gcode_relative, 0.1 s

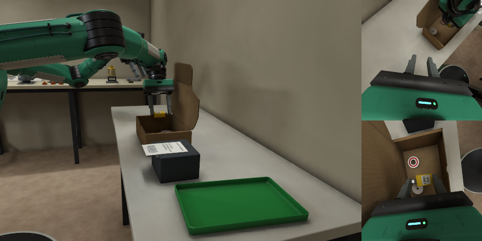R 679 -102 935, -2 -43 -90, -100 8 -1, 56. L 659 153 1051, 29 -49 -82, -86 -52 0, 30. Base. Camera 413 -955 1156, 36 89 -27, 93 -37 3

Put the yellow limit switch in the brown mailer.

T1 G91 G1 X-1.2 Y-3.9 Z-17.7 A0.0 B0.0 C0.0 S45.9
